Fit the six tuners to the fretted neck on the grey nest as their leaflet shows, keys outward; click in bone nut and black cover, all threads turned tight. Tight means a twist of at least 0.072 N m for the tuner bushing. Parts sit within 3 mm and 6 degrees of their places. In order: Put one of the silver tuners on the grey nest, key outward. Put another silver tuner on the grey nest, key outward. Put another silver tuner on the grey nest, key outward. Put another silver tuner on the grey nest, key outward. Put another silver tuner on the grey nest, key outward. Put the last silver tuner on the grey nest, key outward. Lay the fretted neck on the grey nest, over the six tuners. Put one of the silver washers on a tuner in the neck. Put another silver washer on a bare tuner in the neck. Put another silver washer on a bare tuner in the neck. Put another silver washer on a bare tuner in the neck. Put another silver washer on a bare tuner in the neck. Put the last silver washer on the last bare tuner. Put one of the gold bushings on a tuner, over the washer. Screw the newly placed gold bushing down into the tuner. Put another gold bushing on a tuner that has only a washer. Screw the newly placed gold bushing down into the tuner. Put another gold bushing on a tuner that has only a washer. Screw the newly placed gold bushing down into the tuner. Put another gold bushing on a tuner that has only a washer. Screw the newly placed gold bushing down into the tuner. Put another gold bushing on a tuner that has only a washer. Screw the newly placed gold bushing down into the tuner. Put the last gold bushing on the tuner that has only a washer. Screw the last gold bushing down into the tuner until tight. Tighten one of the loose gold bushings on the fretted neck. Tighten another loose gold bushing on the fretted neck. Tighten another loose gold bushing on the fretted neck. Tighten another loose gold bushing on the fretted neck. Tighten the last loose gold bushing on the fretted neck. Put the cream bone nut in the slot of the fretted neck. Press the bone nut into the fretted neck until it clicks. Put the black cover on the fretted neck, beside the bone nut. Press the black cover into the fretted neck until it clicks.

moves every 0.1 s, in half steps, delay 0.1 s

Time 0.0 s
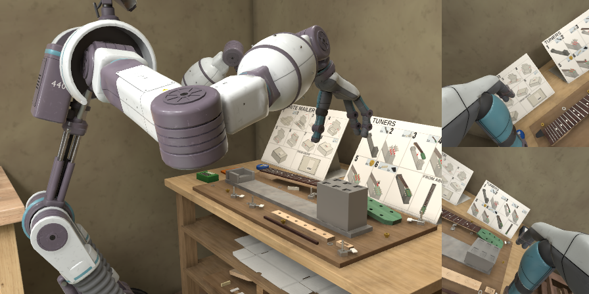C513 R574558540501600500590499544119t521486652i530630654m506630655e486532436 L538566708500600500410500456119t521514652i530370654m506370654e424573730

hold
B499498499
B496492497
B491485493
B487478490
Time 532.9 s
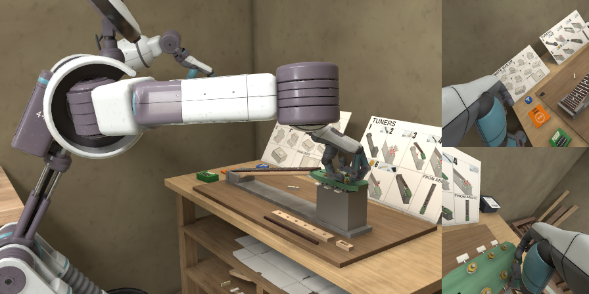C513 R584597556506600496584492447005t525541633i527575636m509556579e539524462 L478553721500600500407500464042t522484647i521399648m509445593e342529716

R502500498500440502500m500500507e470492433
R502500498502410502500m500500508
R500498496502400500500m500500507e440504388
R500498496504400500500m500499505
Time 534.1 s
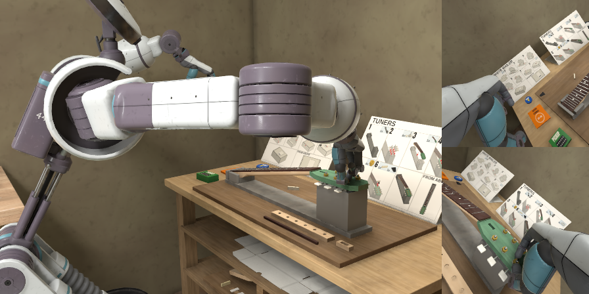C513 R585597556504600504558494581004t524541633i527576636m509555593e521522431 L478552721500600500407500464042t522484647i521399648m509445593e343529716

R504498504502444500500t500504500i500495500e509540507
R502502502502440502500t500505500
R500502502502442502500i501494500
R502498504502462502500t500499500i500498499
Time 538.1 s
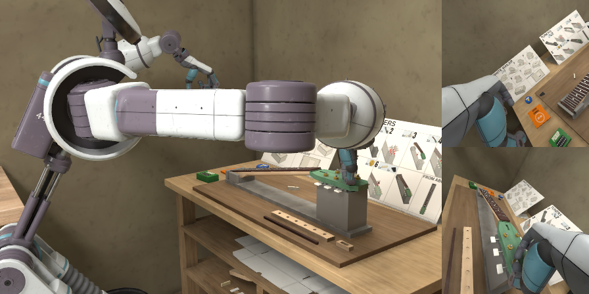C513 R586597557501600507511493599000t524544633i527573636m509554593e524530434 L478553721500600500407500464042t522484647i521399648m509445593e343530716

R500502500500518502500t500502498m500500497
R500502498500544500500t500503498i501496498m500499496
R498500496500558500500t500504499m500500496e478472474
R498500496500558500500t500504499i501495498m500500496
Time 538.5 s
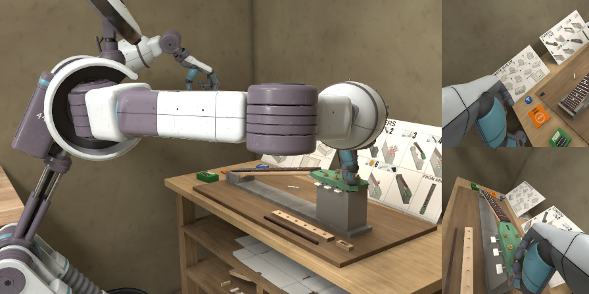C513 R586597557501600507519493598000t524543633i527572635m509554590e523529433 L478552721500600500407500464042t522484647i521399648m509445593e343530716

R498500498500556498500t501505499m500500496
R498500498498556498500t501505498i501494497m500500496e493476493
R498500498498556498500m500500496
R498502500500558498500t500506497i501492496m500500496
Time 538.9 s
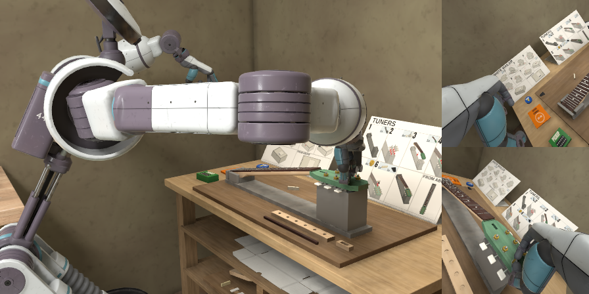C513 R585597556503600506557493582000t525544633i527572636m509554585e521524431 L478552721500600500407500464042t522484647i521399648m509445593e343529716

R498500500500560498500e511498513
R498500500498566498500m500501497
R498500500498574498500
R498500500498582498500e541492558
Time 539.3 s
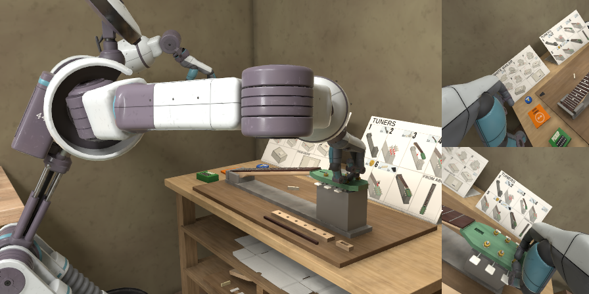C513 R585597556505600504587493549000t525544633i527572636m509554581e523523433 L478553721500600500407500464042t522484647i521399648m509445593e343530716

R496500500498590498500
R498500502496598498500e561488602
R498502502496602500500
R498500504494590499500t500504498i501496498e553500605
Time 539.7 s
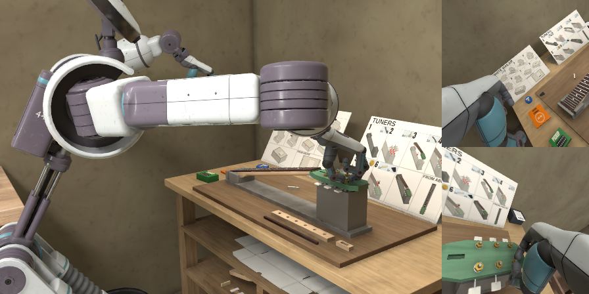C513 R585597555507600501599493486000t525544633i527571636m509555580e532522448 L478552721500600500407500464042t522484647i521399648m509445593e342529716

R498500504494552499500t500501500i500499500
R500500502496518500500t501500500i500501500
Rt501499500i500501500
Rt501499500i500502500
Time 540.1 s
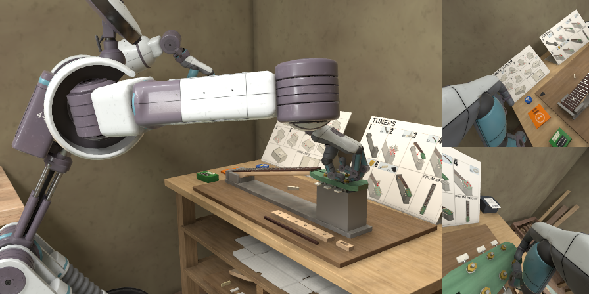C513 R584597556506600497584493447000t524543633i527571636m509555580e539522461 L478553721500600500407500464042t522484647i521399648m509445593e343529716

Rt500498500i500502500
Rt500497500i500503500
Rt500498500m500499504
R500500498500498500500m500500507
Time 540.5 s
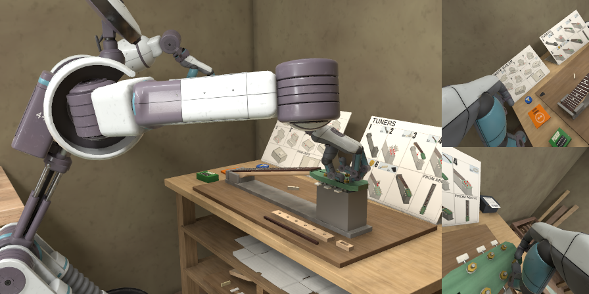C513 R584597556506600496584493447003t525541633i527574636m509555580e539522462 L478553721500600500407500464042t522484647i521399648m509445593e343529716

R500500498500466500500t499500500m500500507
R502500498500426502500m500500507e463494422
R502498496500402502500m500500506
R502498498502398500500e440506392
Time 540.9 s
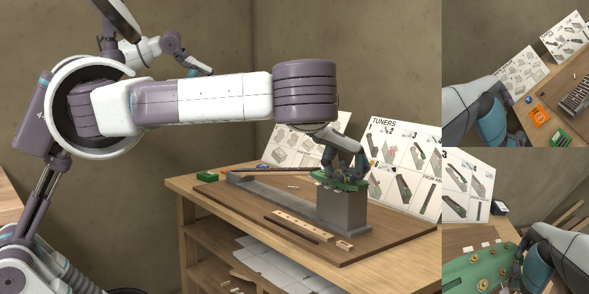C513 R585597556506600497595493470004t524540633i527575636m509554588e536522454 L478553721500600499407500464042t522484647i521399648m509445593e343529716

R502500498504404500500m500500502
R502498500506410501500m500500501e447506423
R504498500506418503500e459490444
R502500500504428502500m500500501
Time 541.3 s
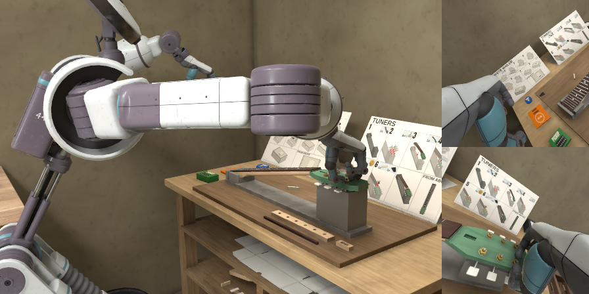C513 R585597556506600501592494539004t524541633i527575636m509554592e525523436 L478552721500600500407500464042t522484647i521399648m509445593e343529716

R502500500504436500500
R504500500504440500500e491496487
R504498500504444502500
R504498502504448502500
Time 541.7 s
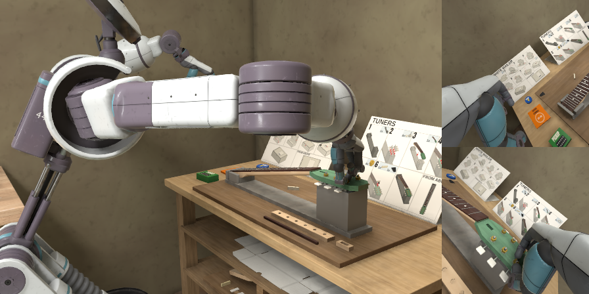C513 R585597556505600504563494578004t524541633i527575636m509554593e521521431 L478552721500600500407500464042t522484647i521399648m509445593e342529716

R502502502502448502500t500502500i500498500
R502500502502444502500t500505500i500495500e513546511
R502500504502440502500i500495500
R500502504502446502500t500504500i500495500
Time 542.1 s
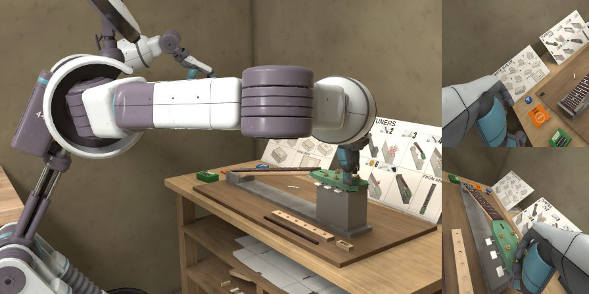C513 R586597557503600506528493596001t524543633i527573636m509554593e523525433 L478552721500600500407500464042t522484647i521399648m509445593e342529716

R500500502502468502500t500500499i500498498
R500502500500498502500t501503498i501497497m500500497
R500502500500530500500i501496497m500499496
R498500498500550500500t500505498i501494498m500499496
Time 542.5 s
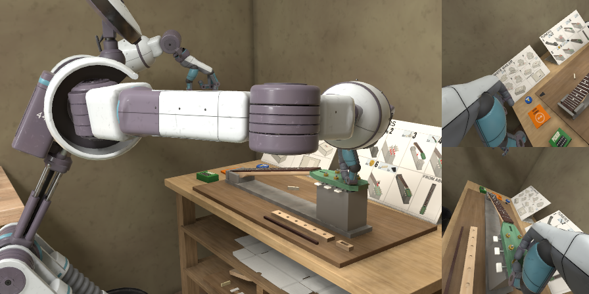C513 R586597557500600507506493600000t524544633i527572635m509554592e525530435 L478553721500600500407500464042t522484647i521399648m509445593e343529716

R498500496500556500500t500506498m500500496
R498500498500556500500i501493497m500500496e487474487
R498502498500554498500t500506497m500500496e489468489
R496502498500554498500t501507497m500500496
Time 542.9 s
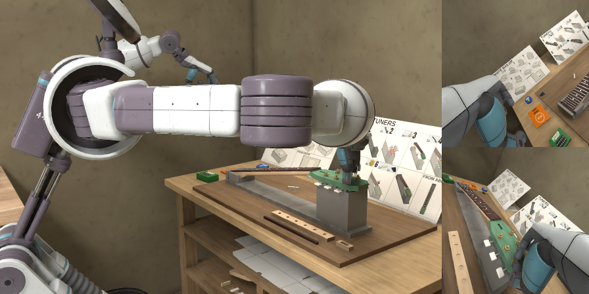C513 R586597557502600506543493590000t524544633i527571636m509554587e522525431 L478552721500600500407500464042t522484647i521399648m509445593e343529716

R496502498498556498500m500500496
R496502498498558500500e505494509
R498500500500560498500m500501497
R498500500498568498500
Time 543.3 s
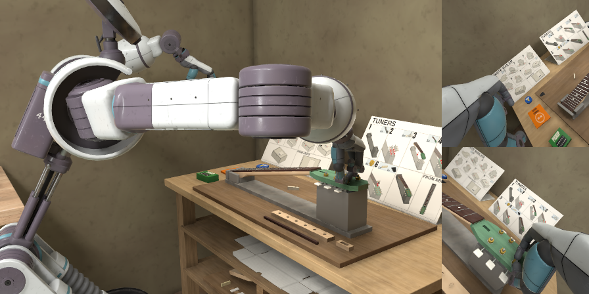C513 R585597556504600505575494566000t524544633i527572636m509554582e521522431 L478552721500600500407500464042t522484647i521399648m509445593e343529716

R496500500498576498500e534498547
R496500502498586498500i501492496m500501499
R496502502498594498500e556488589
R496502502496600500500
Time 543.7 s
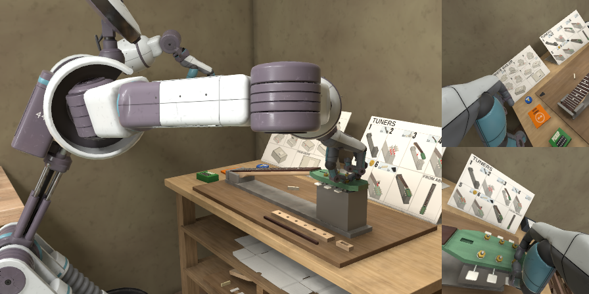C513 R585597556507600502598493516000t524544633i527571636m509555580e527522440 L478552721500600500407500464042t522484647i521399648m509445593e343529716

R498500502496604500500e562498618
R498500502494580499500t501503498i501497498
R498500502494540499500t501501500i500501500
Rt502500500
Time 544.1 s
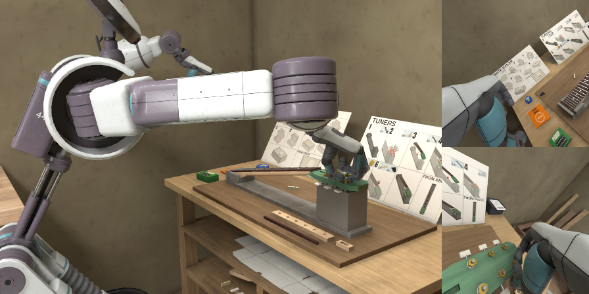C513 R584597556506600498587493451000t522543633i527571636m509556579e538522459 L478553721500600500407500464042t522484647i521399648m509445593e343529716

Ri500502500
Rt501499500
Rt501498500i500502500
Rt500497500i499503500m500500501
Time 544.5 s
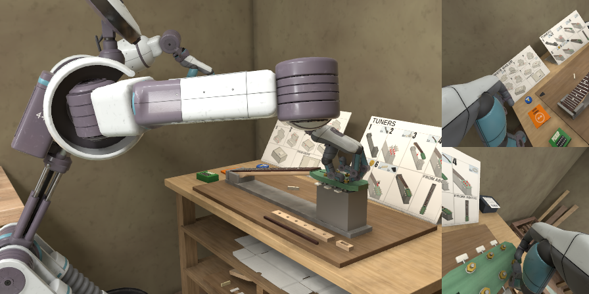C513 R584597556506600496584493447001t524543634i527573636m509556579e539522462 L478552721500600500407500464042t522484647i521399648m509445593e343529716

Rt500499500m500499506
R500500500500492500500m500498509
R502500500500460500500t500499500i500502500m500499509e482492460
R502500498500428502500m500500507
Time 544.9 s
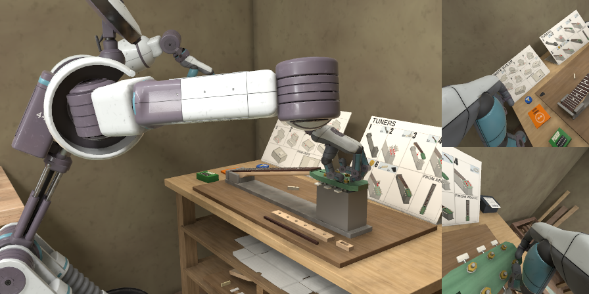C513 R584597556506600496585492449004t524541634i526576636m509554585e539522461 L478553721500600500407500464042t522484647i521399648m509445593e343529716

R502498496502414502500e451502401
R500502496504410500500m500500503
R502498498504410500500e444508409
R504498500504412500500
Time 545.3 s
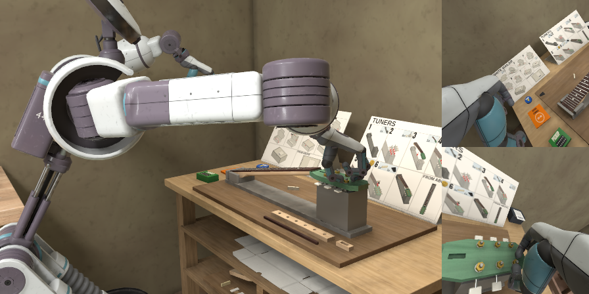C513 R585597556507600499600493504006t524540634i526577636m509554592e531522445 L478553721500600500407500464042t522484647i521399648m509445593e343529716

R504500500504418502500e459496442
R502502498504426502500e470490459
R502500502504434502500
R504500502504440502500
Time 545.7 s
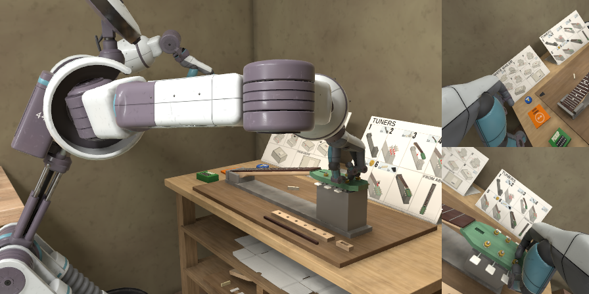C513 R585597556506600502580494559005t524540634i526577635m509554593e522521433 L478552721500600500407500464042t522484647i521399648m509445593e343529716

R504502500504444502500e495496493 Le500502500
R504500500504452500500
R502498500504472500500
Rt500502500i500497500
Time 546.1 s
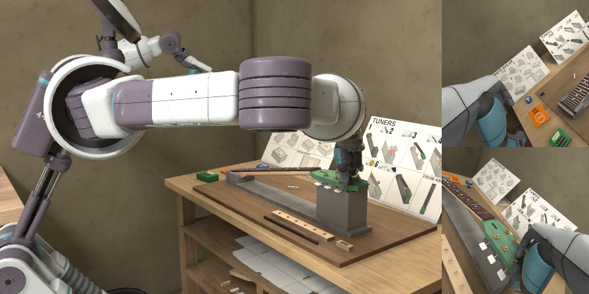C513 R586597557504600506550493586006t524540634i526577636m509554593e521520432 L478553721500600500407500464042t522484647i521399648m509445593e342529716

Rt500505500i500495500
R500500500500502500500i500494500
R500500500500504500500t500504500i501494500
R500500500500504500500t500499500i501494500
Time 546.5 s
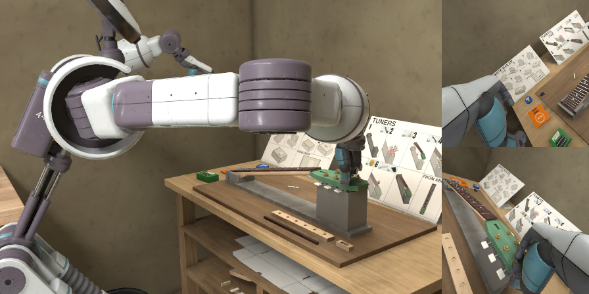C513 R586597557504600507547493588000t524544634i527573636m509554593e521521431 L478552721500600500407500464042t522484647i521399648m509445593e343529716

R500500500500504500500t500500499i500499499
Rt501503497i501497497m500500498
R498502500500502500500t501506498i501495497m500500497
R498500500500506500500t501506498m500500496
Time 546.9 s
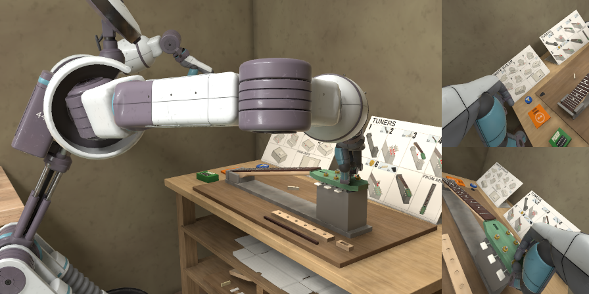C513 R586597557504600506550493587000t524543633i527571636m509554593e521521431 L478553721500600500407500464042t522484647i521399648m509445593e343529716

R498500500500518500500i501494497m500500497
R498502500500528500500t501506497i501493496m500500497e500492502
R498502498498534500500t501507497i501492496m500500497
R498500498498536500500
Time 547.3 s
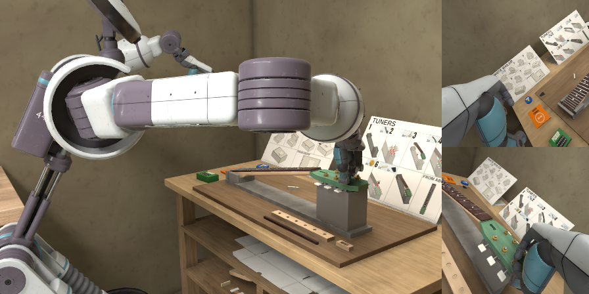C513 R585597557504600506559493580000t523544633i527571636m509554588e521520431 L478552721500600500407500464042t522484647i521399648m509445593e343529716

R498500498500536500500t503508497i502491496m500500498
R498502498500536498500
R498500498500538498500t504509496i502490495m500500499e509496513
R498502500500540500500
